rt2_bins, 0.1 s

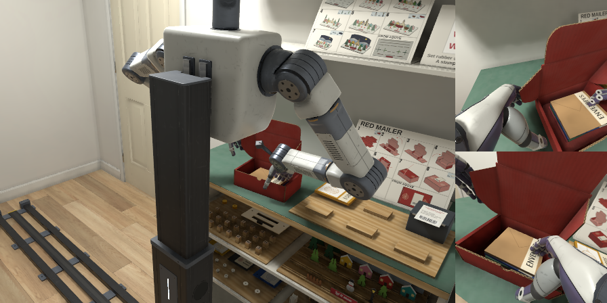R 393 36 923, 0 37 -93, 99 12 5, 83, tips 15 -3 124, 21 96 125, 4 96 125, -11 96 120, -28 97 106. L 426 238 986, 2 -50 -87, -99 -11 4, 86, tips 15 2 124, 20 -100 125, 3 -97 125, -13 -97 122, -27 -94 107. Base. Camera -679 -656 1590, 69 60 -40, 67 -74 4

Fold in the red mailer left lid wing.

0 128 128 128 128 128 128 32 128 128 128 128 128 128 128 128 128 128 128 128 128 128 128 125 119 127 129 124 130 34 128 128 128 128 129 128 128 128 128 128 128 128 128 128 128 128 128 128
